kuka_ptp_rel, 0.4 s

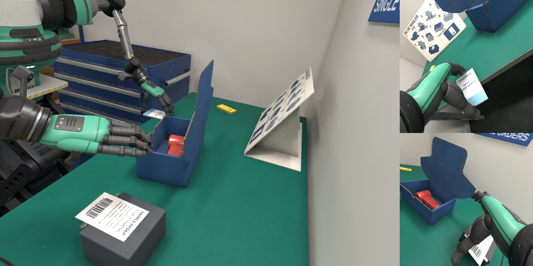R joints 8 53 -4 120 72 -51 5, 481 -196 959, 14 42 -90, 88 37 31, 96, tips 15 -35 107, 21 128 108, 4 129 109, -12 129 105, -30 124 84. L joints 39 103 -84 135 -11 -29 95, 329 335 813, 13 0 -99, -98 12 -13, 96, tips 15 16 121, 21 -109 122, 4 -105 125, -13 -111 120, -28 -108 100. Torso joints 271. Base. Camera 742 -534 1244, -20 85 -48, 96 28 9

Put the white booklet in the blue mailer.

R: PTP_REL {A1 0.05, A2 -0.02, A3 -0.06, A4 -0.01, A5 -0.05, A6 -0.01, A7 0.03}
L: PTP_REL {A1 1.87, A2 0.74, A3 -3.52, A4 0.00, A5 -8.94, A6 0.64, A7 7.93}
L: SET_middle({middle_x 0.1, middle_y -3.8, middle_z -0.7})
